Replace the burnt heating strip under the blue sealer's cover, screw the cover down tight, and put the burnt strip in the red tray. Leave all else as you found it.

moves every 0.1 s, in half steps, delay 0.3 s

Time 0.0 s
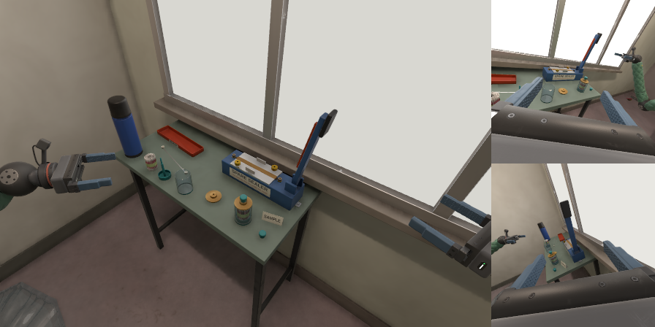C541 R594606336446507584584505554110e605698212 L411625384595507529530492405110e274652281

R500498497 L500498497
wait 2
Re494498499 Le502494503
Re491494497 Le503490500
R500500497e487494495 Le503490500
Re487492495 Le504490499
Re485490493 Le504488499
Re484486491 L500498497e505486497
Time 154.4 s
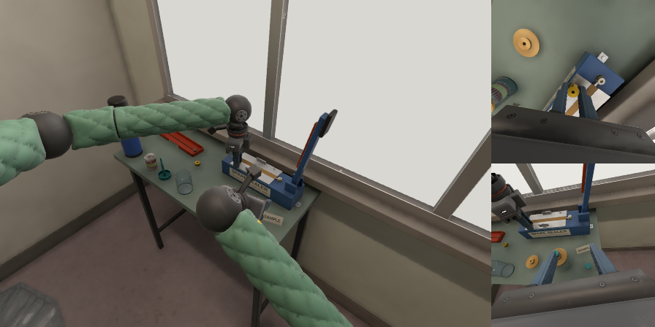C541 R509636369537562569588500453062e572658255 L494658429500600500536500593020e379594378

L499496498500596500500
L499496498500580500500
L499496498502560499500
L499496498502544499500
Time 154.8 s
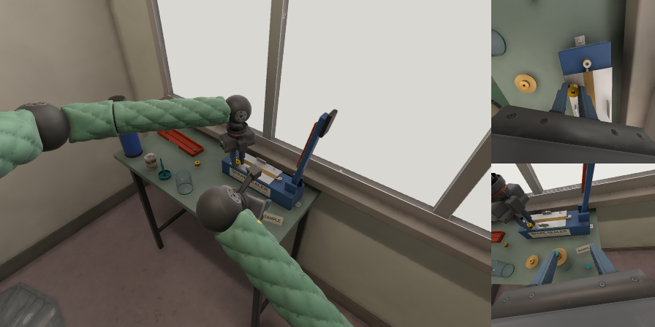C541 R509636369537562569588500453062e572658255 L494659429500600500592500539020e379589380

L499496498500526500500
hold
hold
L499496498501532502500e512492504
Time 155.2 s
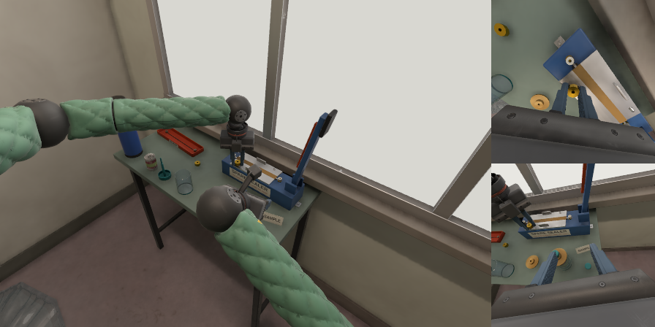C541 R509636369537562569588500453062e572658255 L494659429500600500600500493020e378587380

L499496498501558502500
L499496498500558500500
L499496498500546500500
L499496498500530500500
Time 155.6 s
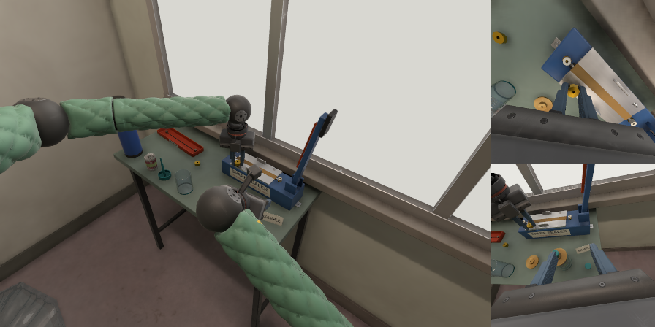C541 R509636369537562569588500453062e572658255 L494659429500600500598500481020e379586381

hold
hold
L498496497503502500512
hold
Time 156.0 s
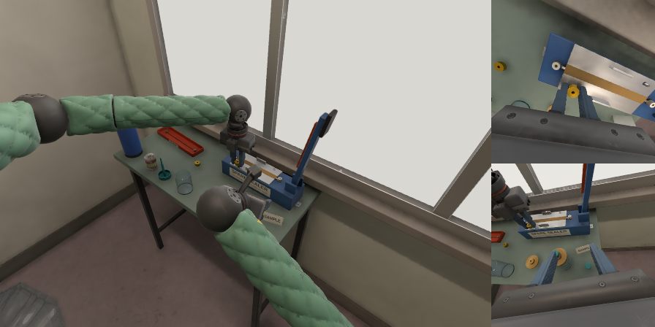C541 R509636369537562569588500453062e572658255 L494659430500600500588500453021e379585381

L498496497500502500500
hold
L503494498
L503480498
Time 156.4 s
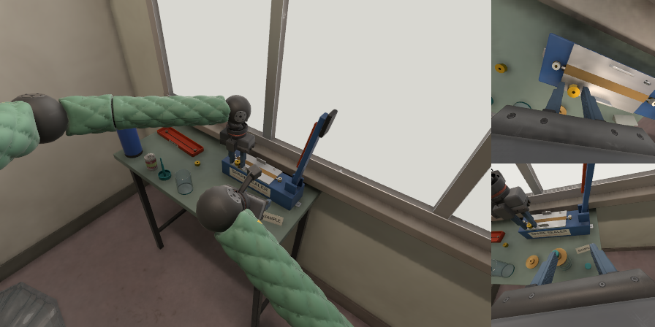C541 R509636369537562569588500453062e572658255 L494659430500600501587500450033e378584381

L499462498500494500500
L488454504500468500500
L472456509501438502500e488490501
L455470519500418500500e479496498
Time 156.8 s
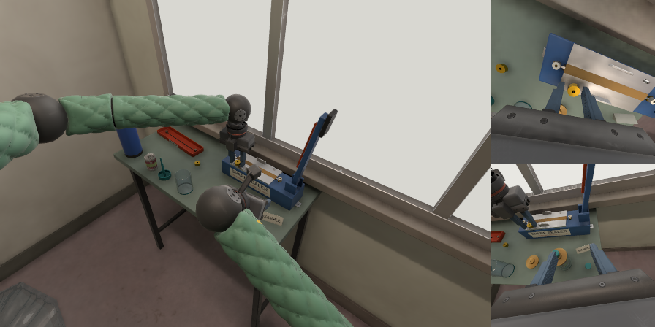C541 R509636369537562569588500453062e572658255 L494658430501600500587500450033e378584381

L442482526500406500500e471504493
L432494528500400500500e463512489
L432498528500400500500e465516488
L432504528500402500500e470516489
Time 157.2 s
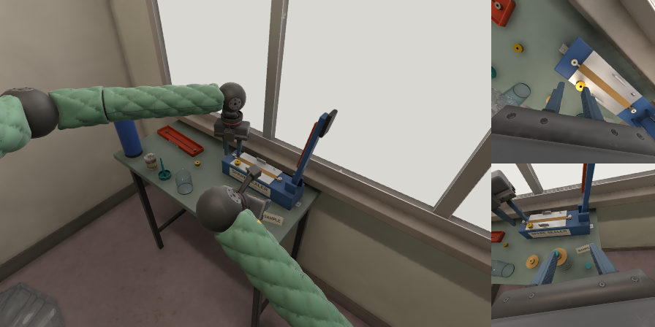C541 R509636369537562569588500453062e572658255 L489649432500600501599500487033e373581381

L436506527500402500500e476516490
L435514528498400501500
L438520526500402500500
L439532525500400500500
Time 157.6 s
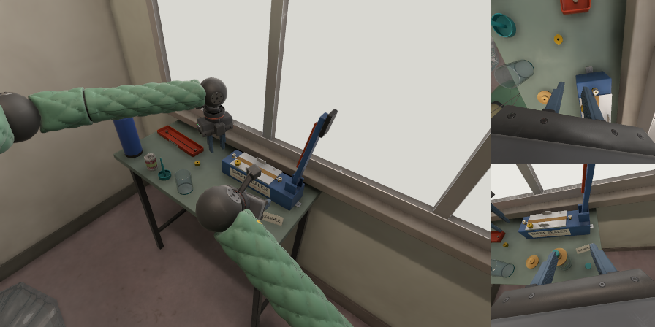C541 R509636369537562569588500453062e572658255 L476649438500600500587499550033e363583378

L449542521500400500500e491530487
L463554513501402502500e502534489
L475558510501406502500e512540489
L490548502500428500500e517534493
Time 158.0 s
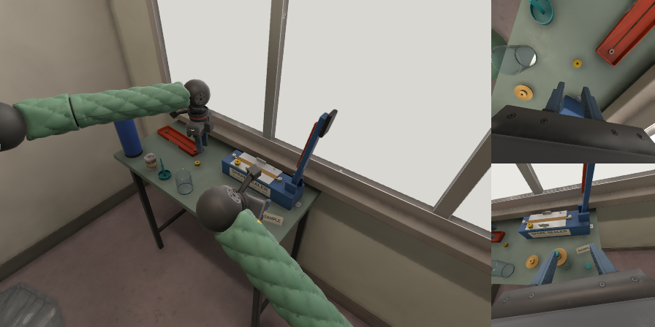C541 R509636369537562569588500453062e572658255 L460654445500600500521500598033e355587375

L497532500500450500500
L500516497500472500500
hold
hold
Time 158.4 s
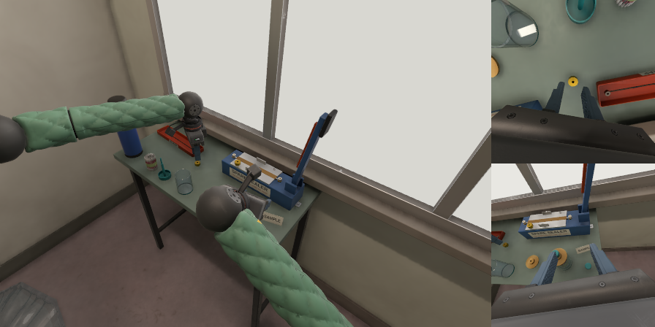C541 R509636369537562569588500453062e572658255 L454666448500600500456500590033e354594372

hold
hold
hold
hold
L503496498
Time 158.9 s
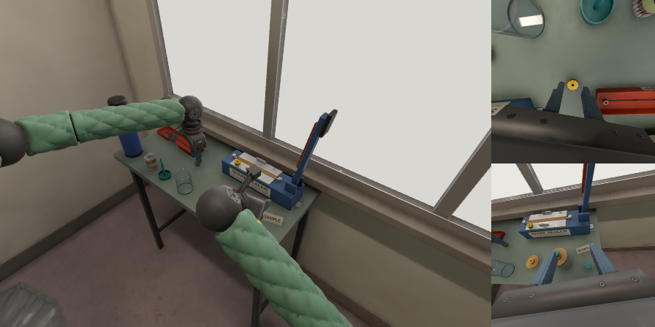C541 R509636369537562569588500453062e572658255 L454669448500600500446500584033e354595372

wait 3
L500514497
L502532496
L502532496
L503518498
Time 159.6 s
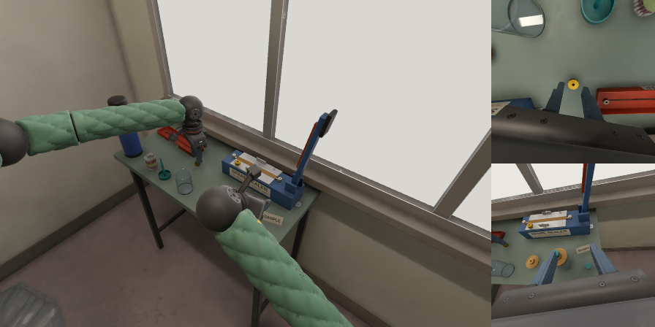C541 R509636369537562569588500453062e572658255 L454669448500600500446500584033e355595372

L503504498
L500498497
hold
L500496497
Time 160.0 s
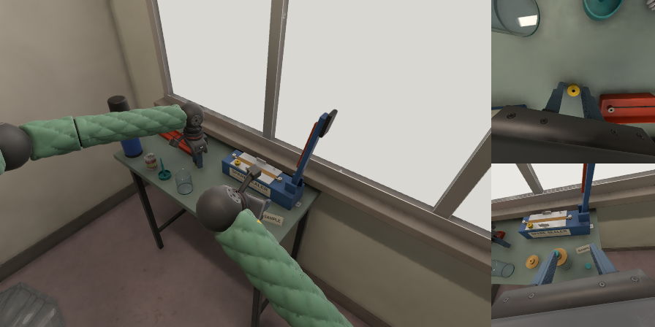C541 R509636369537562569588500453062e572658255 L455675448500600500446500584033e356598371

L500496497501500502467
hold
L502496499500500500500
hold
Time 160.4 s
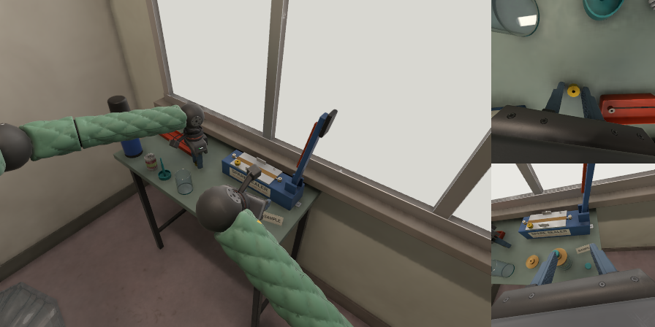C541 R509636369537562569588500453062e572658255 L455675448500600500446500584033e356598371

hold
hold
hold
hold
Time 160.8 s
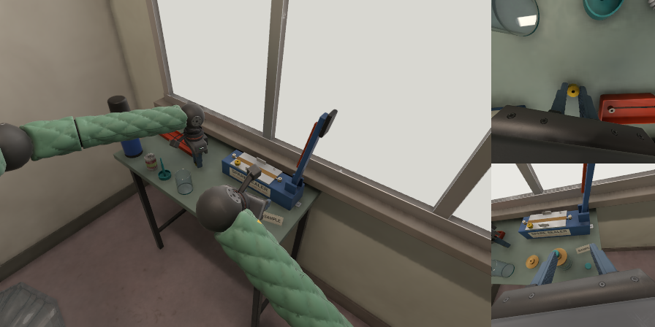C541 R509636369537562569588500453062e572658255 L455675448500600500446500584021e356598371

L500482497
L502464496500494500500
L507438495500468500500
L514420493500440500500
L539410485500416500500e526488513
L564418477500406500500e546494517
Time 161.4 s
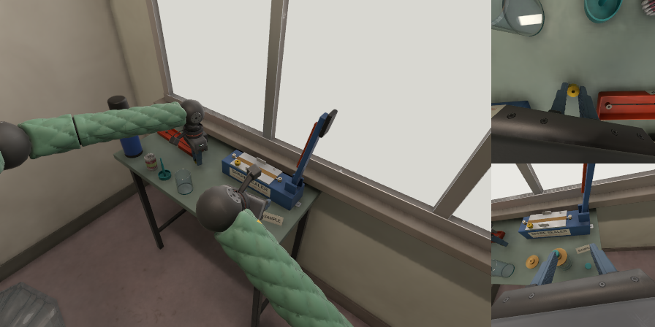C541 R509636369537562569588500453062e572658255 L455671447500600500442500582021e355597371

L586432469500404500500e566506518
L594452467500406500500e576516515
L603466462500402500500e588524512
L606476463500400500500e596528509
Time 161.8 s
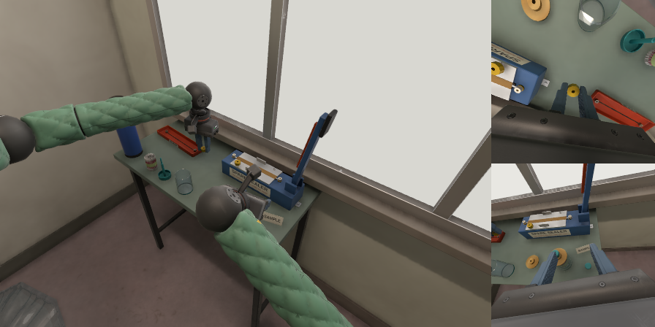C541 R509636369537562569588500453062e572658255 L465653444500600500405500532021e358595373

L606484460500400500500e601530505
L609488461500400500500e605532500
L609492461500400500500e608534493
L611496460500398500500e611536488
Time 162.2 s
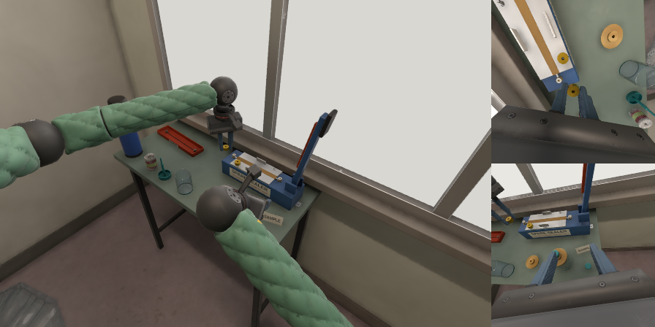C541 R509636369537562569588500453062e572658255 L487647437500600500408500461021e374598375

L611502460501400502500e613534484
L604508464503404500500e607532479
L585524468502412499500e592534475
L556538478502430499500e565532474
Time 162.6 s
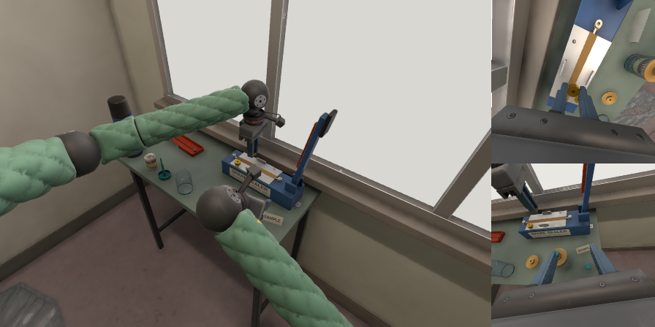C541 R509636369537562569588500453062e572658255 L510647429500600499459499409021e395606374

L526532489502458499500
L507518495500484500500
L497506500
hold
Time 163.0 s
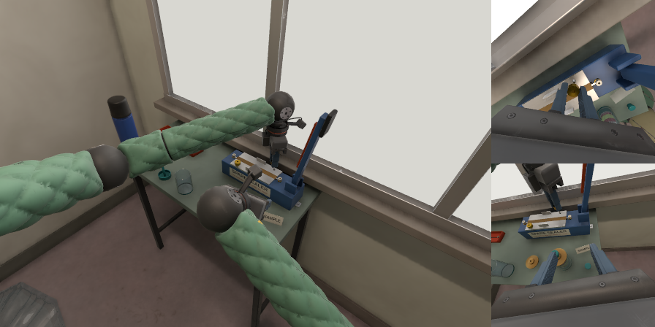C541 R509636369537562569588500453062e572658255 L527653423500600500517500401021e412613370

hold
hold
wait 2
L494496499
hold
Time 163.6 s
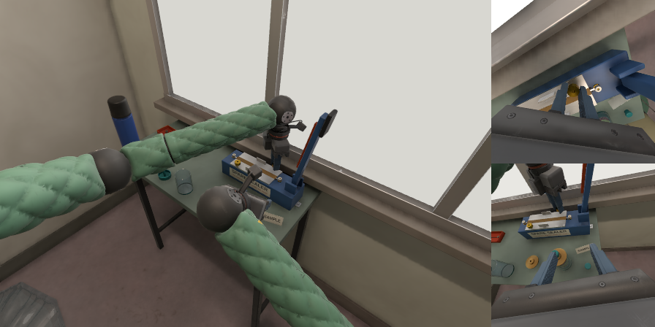C541 R509636369537562569588500453062e572658255 L527655423500600500519500402021e414614368

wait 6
L500496500
hold
hold
hold
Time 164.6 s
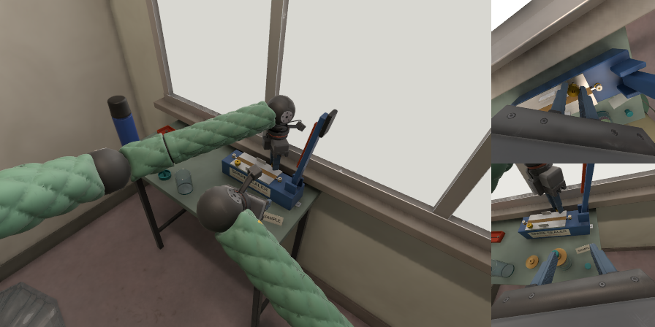C541 R509636369537562569588500453062e572658255 L526655423500600500519500402021e413614368

L499500498
L499504498
L500508497
L499510498
L499506498
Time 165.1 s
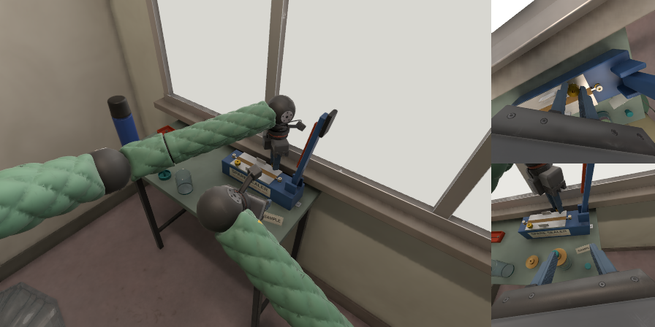C541 R509636369537562569588500453062e572658255 L527655423500600500519500402021e413614368

hold
L499498498
hold
L499498498502504499500
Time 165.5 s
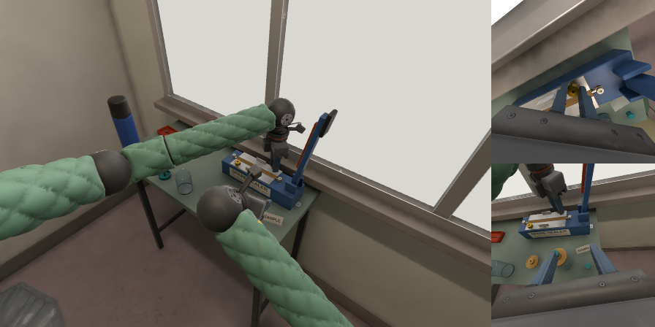C541 R509636369537562569588500453062e572658255 L527657423500600500519500402021e414615368

L499498498502528499500
L499498498500558500500
L499498498500584500500e501470516
L499498498502600499500
L499498498500610500500
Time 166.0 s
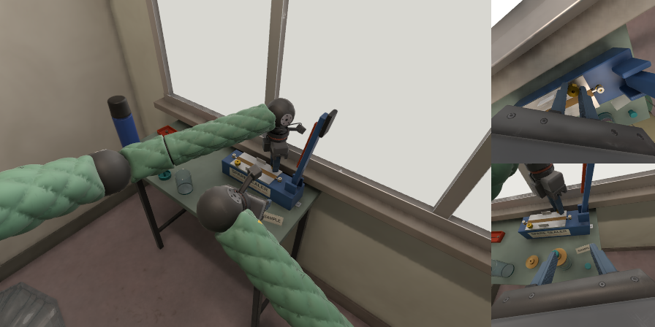C541 R509636369537562569588500453062e572658255 L527657423500600500511500401021e413615368

L499498498500610500500e503468518
L499498498502610499500
L499498498500612500500
L499498498500612500500e508470511
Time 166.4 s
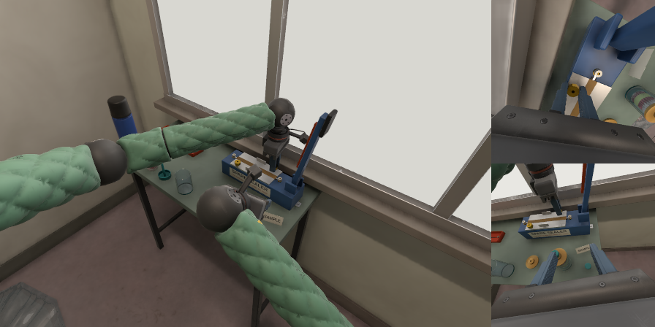C541 R509636369537562569588500453062e572658255 L527657423500600500443500418021e411608372

L499498498502612499500
L499498498500612500500
L499498498500610500500e510474510
L500498497500610500500
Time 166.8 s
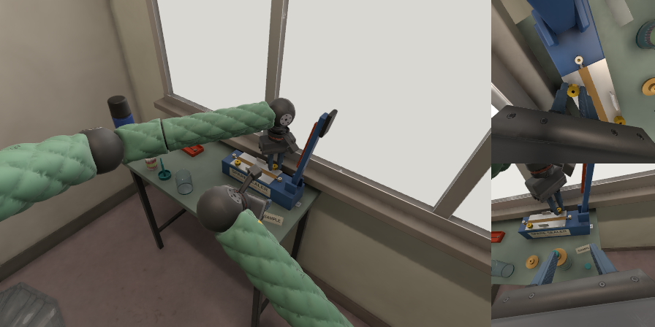C541 R509636369537562569588500453062e572658255 L527657423500600500401500486021e410602375

L499498498500612500500
L499498498500612500500e510478508
L499498498500610500500
L500498497500610500500
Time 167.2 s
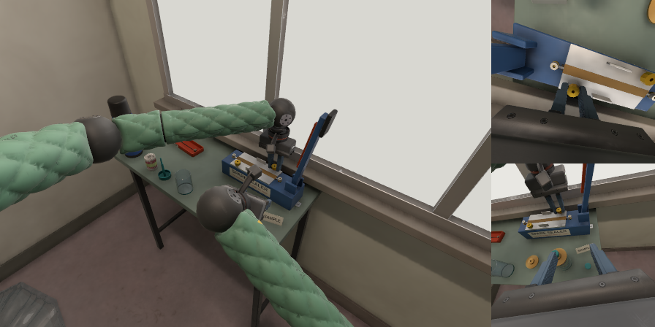C541 R509636369537562569588500453062e572658255 L527657423500600500422500563021e409596378

L500498497500610500500e512482504
L499498498500610500500
L499498498500612500500
L499498498500608500500e512484504
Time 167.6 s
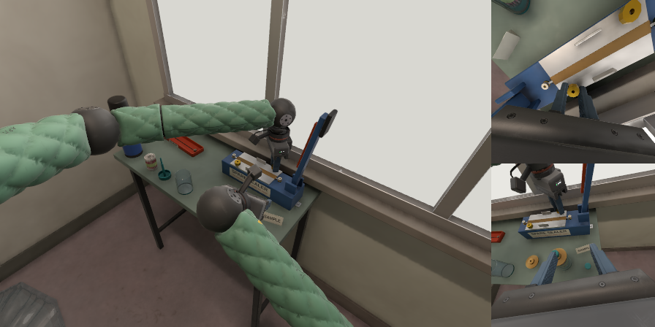C541 R509636369537562569588500453062e572658255 L527657423500600500495500600021e409591380

L499498498500612500500
L498498497500610500500
L498498497500610500500e511488502
L498498497500610500500
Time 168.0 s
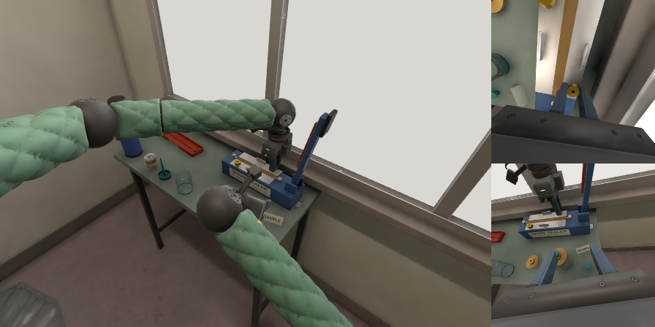C541 R509636369537562569588500453062e572658255 L527657423500600500562500578021e408586381

L499498498500610500500
L499498498500610500500e516492501
L499498498500612500500
L499498498500610500500
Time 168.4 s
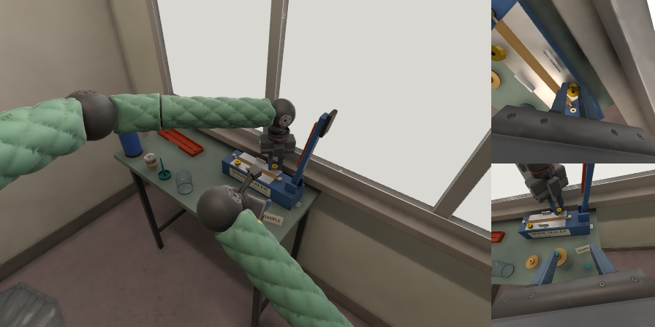C541 R509636369537562569588500453062e572658255 L527658423500600500600500507021e408582382

L499498498500602500500e512494499
L499498498500566500500
L499498498500524500500
hold
